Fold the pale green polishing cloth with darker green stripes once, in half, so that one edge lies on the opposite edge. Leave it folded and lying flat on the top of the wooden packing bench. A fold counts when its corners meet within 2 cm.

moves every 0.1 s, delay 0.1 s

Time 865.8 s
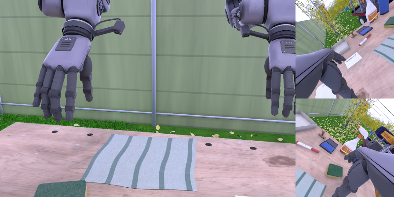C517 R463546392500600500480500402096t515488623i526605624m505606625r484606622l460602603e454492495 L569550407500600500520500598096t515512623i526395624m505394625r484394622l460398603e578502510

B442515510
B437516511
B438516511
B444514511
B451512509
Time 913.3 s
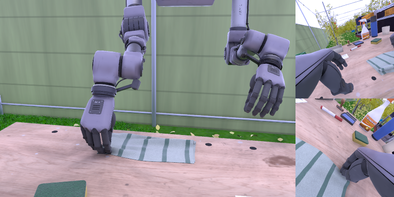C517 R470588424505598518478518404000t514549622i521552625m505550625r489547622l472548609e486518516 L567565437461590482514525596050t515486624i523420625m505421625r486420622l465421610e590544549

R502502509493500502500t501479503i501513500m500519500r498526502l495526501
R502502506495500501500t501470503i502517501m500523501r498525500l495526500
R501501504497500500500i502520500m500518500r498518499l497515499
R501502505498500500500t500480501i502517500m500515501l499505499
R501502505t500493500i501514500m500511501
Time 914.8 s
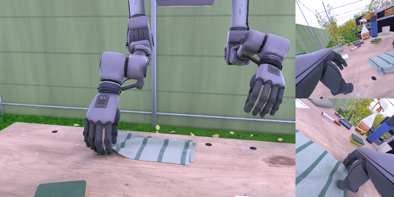C517 R471588429502600504478504403043t515519624i523575625m505578626r487575622l466575610e491529530 L567565437461590482515525596050t515486624i523420625m505421625r486420622l465421610e590544549

Rm500497500
Rm500498500
R501503502m500498500
R500503502
R498502503
R495500503
R494497503500500500500
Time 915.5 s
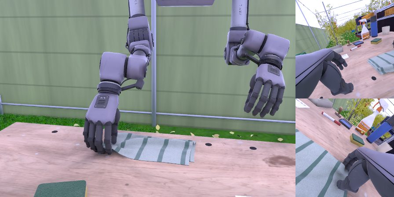C517 R471588430502600504478505403041t515519624i523575625m505574625r487575622l466575610e490529530 L567565437461590482515525596050t515486624i523420625m505421625r486420622l465421610e590544549

R494493502
R496487500m500501500
R497481499
R499478499
R500479500
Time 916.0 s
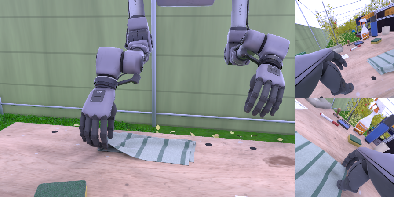C517 R469583430502600504478504403041t515519624i523575625m505574625r487575622l466575610e490530531 L567565438461590482515525596050t515486624i523420625m505421625r486420622l465421610e590544549

R500487500
R500495500
hold
hold
B499500499
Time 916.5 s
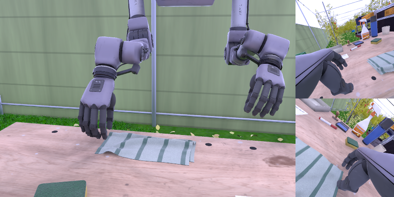C517 R469577430502600504478505403041t515519624i523575625m505575625r487575622l466575610e490530531 L567565438461590482515525596050t515486624i523420625m505421625r486420622l465421610e590544549

B492503493
B478507481
B463513468
B451517459
B447519456
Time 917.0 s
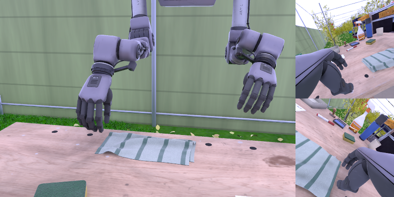C517 R464577445502600504472505404041t515519624i523575625m505575625r487575622l466576610e491530541 L563565446460590485521525595050t515486624i523420625m505421625r486420622l465421610e592544554

B449518456
B458515464
B472509476
B488504489
hold
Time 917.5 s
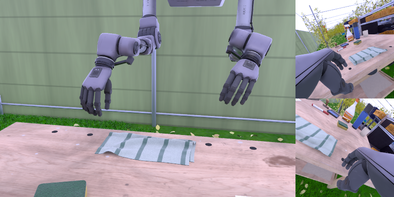C517 R459578476503600504460505409041t515519624i523575625m505575625r487575622l466576610e498530569 L557566464458590490532525591050t515486624i523420625m505421625r486420622l465421610e599544568

hold
hold
hold
hold
hold
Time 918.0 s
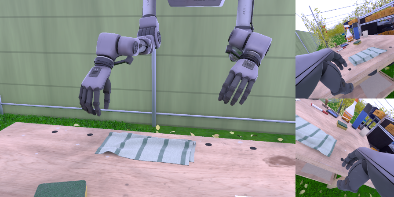C517 R459577475503600504460505409041t515519624i523575625m505575625r487575622l466576610e498530569 L557565463458590490532525591050t515486624i523420625m505421625r486420622l465421610e599544568

R504501495499499500500t500502500i500498500m500498500r500498500 L491504492501499497500
R509502489498498500500t500505500i500495500m500495500r500495500l501497500 L481508484502499494500
R513502482496497500500m500495500l501494500 L469511474503498491500
R517503479495496499500t500505500i500495500m500495500r500495500l501496500 L464514468504497488500
R520505477495496499500t500504500i500496500m500496500r500495500l501497500 L459516466505497487500
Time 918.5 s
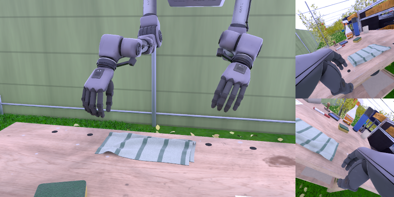C517 R463578470503600500463501407032t515523624i523570625m505570625r487571622l467571610e500528567 L548569456467594492532519593050t515486624i523420625m505421625r486420622l465421610e590541562

R518504477495496500500t500500499i500499500m500499500l501497500 L459516466505497487500
R518504478495496500500t501511498i500494499m500497499r500498500 L461516467504497487500
R518504479495496499500t500501500i500499500m500499500 L462516468504497487500
R515504482496497499500t500503500i500497500m500498500 L467513472503498489500
R512502485496498500500t500497501i500502500m500501500 L474509477502498492500
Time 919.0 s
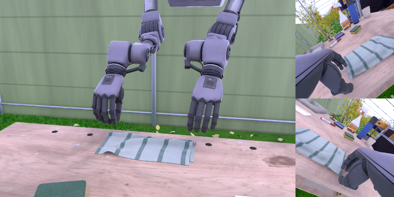C517 R472580458504600492470494405021t515529624i522565625m505566625r487567622l468568610e502523561 L529578439489599500530503595050t515486624i523420625m505421625r486420622l465421610e570525540

R509502491i500501500 L485507487501499495500
R504501497499499500500 L494503495
hold
Rm500499500 L500501501
hold
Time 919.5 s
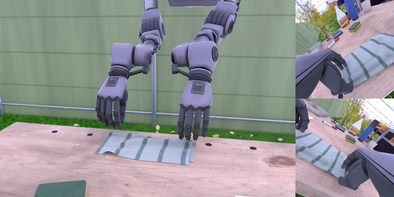C517 R475581455504599490471491405024t515527624i522566625m505567625r487567622l468568610e502521559 L524580435495600501529500596050t515486624i523420625m505421625r486420622l465421610e564513529

L500500500
R499503498501500501500 L499503502500500499500
R498510494502501504500 L498511505499500497500
R498514492502501505500 L497517505499500496500
R500514495 L498517504
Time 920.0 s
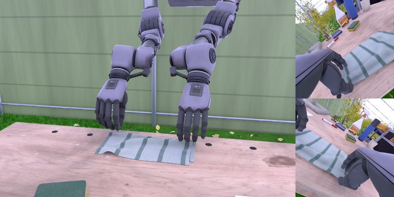C517 R474584453500600491471492405024t515527624i522566625m505566625r487567622l468568610e502519557 L523583436498600501529500596050t515486624i523420625m505421625r486420622l465421610e564513530

R500511498 L500512501
R500507500 L501508500
R500504500
L500501500
hold
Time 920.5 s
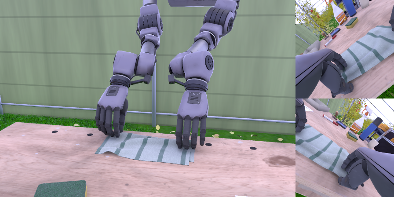C517 R474588452499600492471492405024t515527624i522566625m505566625r487567622l468568610e500515553 L523587436499600500529500596050t515486624i523420625m505421625r486420622l465421610e563511528

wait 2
R500501500t500503500i500498500m500498500r500497500l501496499 L500500501
Rt500505500i500496500m500496500r500495500l501494499 L501500503
R500501500i500495500m500496500r500495500l501494500 L501500505
Rt500504500i500495500m500496500r500495500l501496500 L502501506
Rt500504500i500495500m500496500r500495500l501496500 L502500506
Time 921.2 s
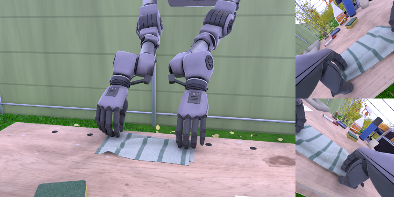C517 R474588452499600492471492405017t515531624i522563625m505563625r488562622l469563609e500515553 L523588437499600500529500596050t515486624i523420625m505421625r486420622l465421610e563513530

Rt500505500i500495500m500496500r500495500l501495500 L503500507
Rt500505500i500495500m500495500r500495500 L502500507
Rt500505500i500495500m500495500r500495500l501495500 L502500507
R500501500500500501500t500506500i499495500m500495500r500495500l501495500 L502500506
Rt500506500i499495500m500495500r500495500l501495500 L501500506
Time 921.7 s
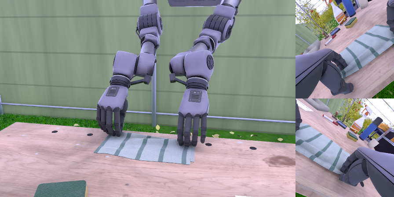C517 R474588452499600492471492405005t515536625i521555626m505556625r489555622l470556609e500515553 L524587441499600500529500596050t515486624i523420625m505421625r486420622l465421610e564518535

Rt500506499i499494499m500495500r500494500l501495500
Rt500508499i499494498m500495500l501495500
Rm500495500
Rt500508498m500499499
Rt502517494i499491497m500496497
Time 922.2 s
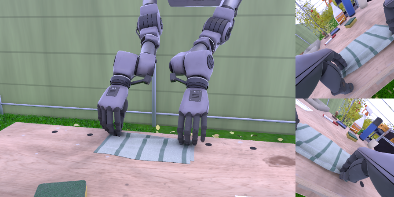C517 R474588452498600492471492405000t515539626i521552626m505550626r489548622l472549610e500515553 L525587442499600500529500596050t515486624i523420625m505421625r486420622l465421610e564520537

Rt503524491i499487495m500494496
Rt503524491i499486495m500493497 L501500500
hold
hold
hold
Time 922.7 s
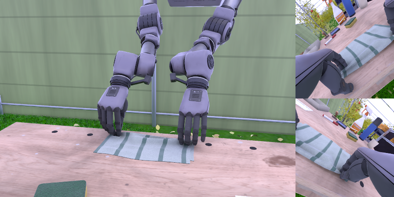C517 R474588452498600492471492405000t514540626i521550626m505551626r489547622l472548609e500515553 L525587442499600500529500596050t515486624i523420625m505421625r486420622l465421610e564520537

R500500501t503522492i499489496m500494497r500501500l500501500 L500499500t500498500i500503500m500503500r500503500l500501500
Rt502511495i500498498m500501498r499507500l499505500 L500497500t500494500i499506500m500507500r501507500l501505500
R500499500t501495498i501510500m500511499r498517502l496517501 L499495500t500491500i499509500m500510500r501510500l502508500
Rt501488499i501516501m500513500r498517500l496517500 L499494501t500489500i499510500m500505500l502510500
R500497500500500499500t501486500i501515500m500514501 L500493501t500497500i500505500m500505500r500506500l501504500
R500496500t500490500i501510499m500507500l499506499 L501492500500500501500t500497500i500504500m500504500r500504500l501504500
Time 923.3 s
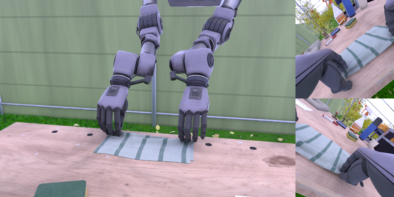C517 R474588452498600492471492405007t515536624i521557626m505560625r488562623l469562610e500515553 L525586442499600500529500596033t515477624i523429625m505430626r487429622l467428610e564520537

R500493500500500498500t500497500i500503499m500503500r500502500 L501490500t500501500i500501500m500501500r500504500l501503500
R500489500499499498500r500501500 L501488500501500502500t500495499i500504499m500501499r500505500l501506500
R500484500499499497500 L500489500501500503500t500499500i500501500m500501500r500500499l500501500
R500482501499500497500 L500491500501500503500m500501500
R500486500 L500494500t500494499i500503500m500502500r500498500
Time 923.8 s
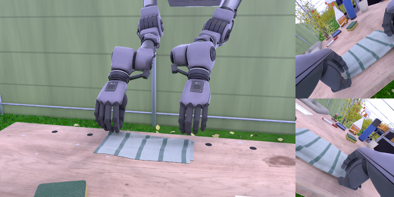C517 R474583452502600491471492405025t515527624i522567625m505567625r487567622l468567609e501517555 L525580442496600501529500596025t515473624i522434625m505432625r488436622l468435610e564521539

Lt500500501i500500501m500501500
Lt500497500i500502500m500502500
Lt500502501i500498500m500499500
Rt500502500i500499500m500498500r500498500l500499500 L500500499t500499500i500503500m500502500r500502500l501503500
R499500500501500499500t500505500i500495500m500495500r500495500l501496500 L500500497501500500500t500496500i499506500m500505500r500505500l501506500
R498499499503500498500m500495500r500495500 L500500494502500500500t500495500m500505500r500505500l501506500
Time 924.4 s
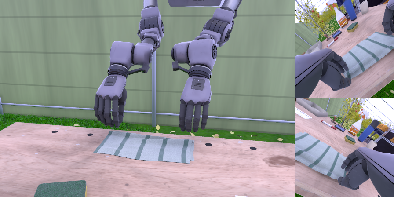C517 R474580452503600491471492405024t515528624i522567625m505566625r488566622l468567609e501518556 L525579442495600502529500596023t515472625i522435626m505434625r488434622l468433610e564522539

R497499498505501497500t500504500i500495500m500495500r500494500l501496500 L499500490503501500500t500495500i499507500m500505500r500505500l501506500
R497499499506502497500t500504500i500495500m500495500r500494500l501496500 L499500488504501500500t500496500i499506500m500505500r500505500l501506500
R498499499507502497500t500504500i500495500m500495500r500494500l501496500 L499499487504502500500t500495500i499506500m500505500r500505500l501507500
R498499499507501497500t500504500i500495500m500494500r501494500l501496500 L500499488504502500500t500495500i499506499m500505500r500506500l501507499
R498498499506501497500t500504500i499495500m500494500r501494500l501496500 L500500489503501500500t500495500m500505500r501506500
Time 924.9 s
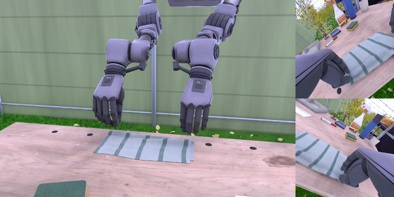C517 R473579452508600499469502405009t515534624i521559625m505558626r488557622l469561609e498514552 L524579438495600507531495595006t515465624i521445626m505443625r488442622l470444610e565515531

R498498500504501498500t500504500i499495500m500494500l501496500 L499500492502501500500t500495500m500505500r500506500
R499499501502501499500t500505500i499495500l501495500 L500500497t500495500i500501500m500504500
Rt500505500l501495500 L501500500501500500500t500495498i500503499m500501499
Rt500502499i500498499m500499499 Lt501491497i500506498m500502499
Rt500506498i500495498m500498499 Lt501492497m500502499
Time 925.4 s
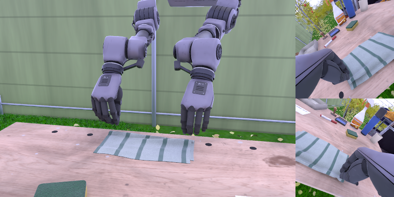C517 R473579452511599505468508406000t515540625i521552626m505551626r489551622l470554609e496509548 L524579435495599511533491594000t515459625i521448626m505449625r489449622l471448609e565509525

Rt500505498 Lt501496499i500503499m500501500
Ri500496499
L500500500
Re500504500 Le499505501
Re501509501 Le499510502
R500500500e502514502 Le500515504
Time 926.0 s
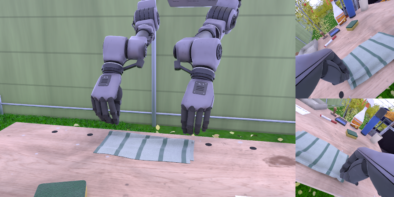C517 R473579452511599505468508406000t515541624i521551626m505550625r489551622l471552609e496510548 L524579435495599511532491594000t515459624i521448626m505449625r489450622l471448609e565509525

Re502516502 L499499500e500517504
Re502518502 Le499519504
Re503519502 L500499500e499520504
Re503521501 Le499522503
Re503522501 Le499522503
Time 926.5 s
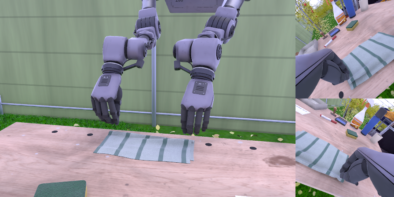C517 R473579452511599505468508406000t515541624i521551626m505550625r489551622l471552609e498518550 L524579435495599511532491594000t515459624i521448626m505449625r489450622l471448609e564518527

Re502522500 Le498522502
Re502521499 Le498521501
Re502519499 Le498520501
Re502519498 Le498520500
Re501519498 Lt500496498e498519500
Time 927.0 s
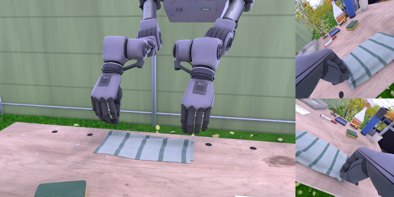C517 R473579452511599505468508406000t515541624i521551626m505550625r489551622l471552609e499529550 L524579435495599511532491594000t515459624i521448626m505449625r489450622l471448609e563529528

Re501518497 Le498518499
Re501517497 Le498518499
Re501517497 L500500499e498518498
Re500517496 Le498518498
Re500515496 Le498516498
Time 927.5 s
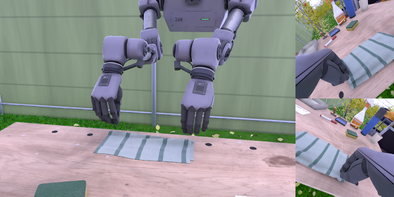C517 R473579452511599505468508406000t515541624i521551626m505550625r489551622l471552609e500539549 L524579435495599511532491594000t514459624i521449625m505449625r489450622l471448609e562539527

R500500500e500512497 Lt501496499e498513498
R500501500e500509498 Le499510499
Re500506498 L500501500
hold
hold
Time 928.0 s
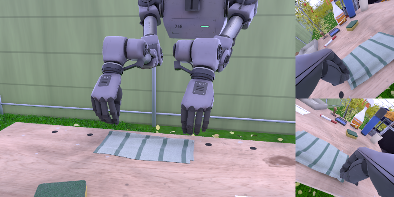C517 R473579452511599505468508406000t515541624i521551626m505550625r489551622l471552609e500545548 L524579435495599511532491594000t515459624i521449625m505449625r489450622l471448609e561545526

hold
hold
B502499501
B510494505
B523487512
B535479519
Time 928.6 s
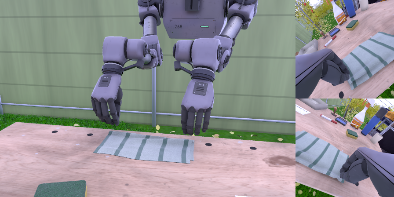C517 R473579451511599505468509406000t515541624i521551626m505550625r489551622l471552609e499545546 L525579434495599511532491594000t515459624i521449625m505449625r489450622l471448609e561545525

B543475522
B541476522
B534481518
B519489510
hold
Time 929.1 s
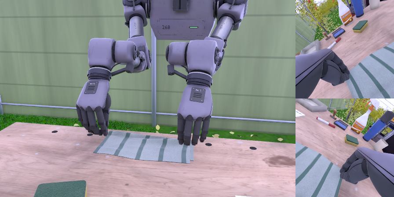C517 R467578430510599506475508404000t515541624i521551626m505550625r489551622l471552609e487545528 L520579416494599511525491596000t515459624i521449625m505449625r489450622l471448609e550545511

Rt501504499i500497499
hold
hold
hold
hold
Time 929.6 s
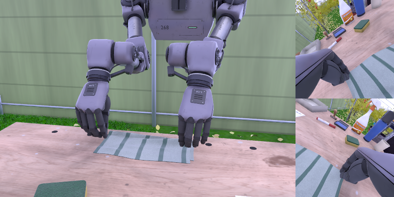C517 R467579429511599506475508403000t515541624i521551626m505550625r489551622l471552609e487545526 L520579416494599511525491596000t515459624i521449625m505449625r489450622l471448609e549545510

hold
hold
R500500499 L500500499
R499503496502500501500 L498503497501500499500
R499507493504500501500 L497507493503500497500
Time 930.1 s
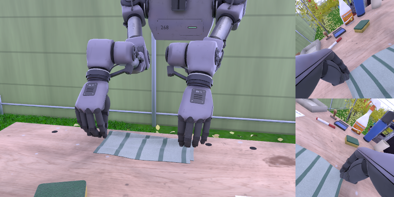C517 R467579429511599506475508403000t515541624i521551626m505550625r489551622l471552609e486545526 L520579416494599511525491596000t515459624i521449625m505449625r489450622l471448609e549545510

R498510489507499502500 L495511488505501495500
R497512486508499502500 L494512486506501494500
R497511487507500502500 L495511487505500495500
R498509491505500502500 L497509491504500496500
R500506497503500501500
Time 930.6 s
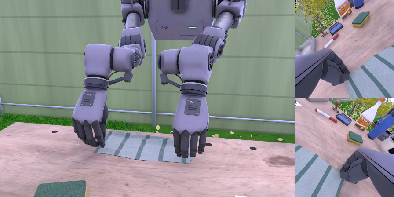C517 R466584424508598517476519405000t515541624i521551626m505550625r489551622l471552609e483532518 L518584410502598519524481595000t515459624i521449625m505449625r489450622l471448609e549531501

hold
hold
hold
hold
hold
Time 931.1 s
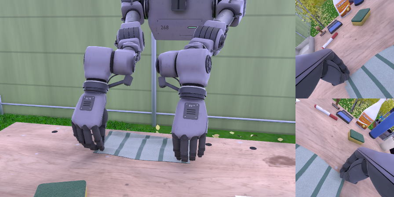C517 R466585423507598520475521405000t515541624i521551626m505550625r489551622l471552609e482526516 L518585410504598521524479595000t515459624i521449625m505449625r489450622l471448609e548525499

hold
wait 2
R501505500 L500505500
R501509500500499501500 L500509500500500499500
R500509500 L500509500
R500506499 L499506500
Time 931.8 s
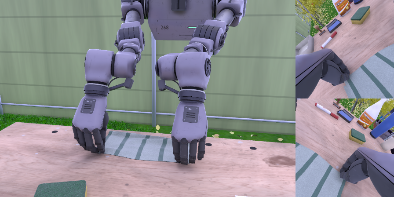C517 R466588423506598520476521405000t515541624i521551626m505550625r489551622l471552609e482526516 L518588410504598521524479595000t515459624i521449625m505449625r489450622l471448609e548524498

Ri500496499m500497500r500498500l500499500
Rt501508497i500495498m500497499r500496500l501496500
Rt501512496i499494498m500496499
hold
hold
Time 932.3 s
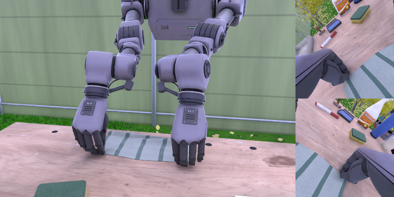C517 R466588423506598520476520405000t514541624i521550625m505548625r489548622l472549609e482525516 L517588410504598520524479595000t515459624i521449625m505449625r489450622l471448609e548523498

R500502503t502512496i499494497m500497498 L500502502t501496499
R501502505 L501502504i500501500
R502502507i499493497 L501502507
R502502508 L502502508i500502499
R502502508 L502502509
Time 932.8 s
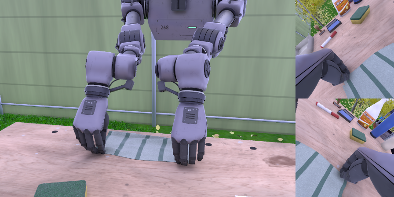C517 R466588424506598519476520405000t515542624i521551625m505548625r489547622l472548609e482529517 L518588411504598520524479595000t515459624i521449626m505449625r489450622l471448609e548527500

R502502508 L503502508t501493497i500506498m500502499r500504500l501504500
R502502508 L502502507t501489496i499508498m500503499
R502502507 L502502506
Lt502489497i499508497l500501500
hold
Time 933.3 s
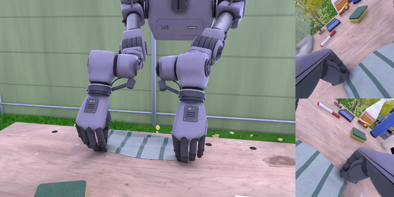C517 R467588427506598519476520405000t515542624i521551625m505548625r489547622l472548609e484536520 L518588414504598520524479595000t514458624i521450626m505450625r489453622l472452609e548534503

R500502502
Lt502489496
L501501502500500500500
R501502504498500501500t501506497i500497498m500500499r500503500l499504500 L502501504497500501500t502494497i500503498m500499499r500496500l499497501
R502501508495500501500t501498499i500505500m500507500r499508500l499507500 L502501507495500501500t501503500i501494501m500494500r499490500l498490501
R502501509494500501500t501492500i501513501m500511500r499512500l497515501 L502501508495500501500t501509500i501488501m500490500l498488500
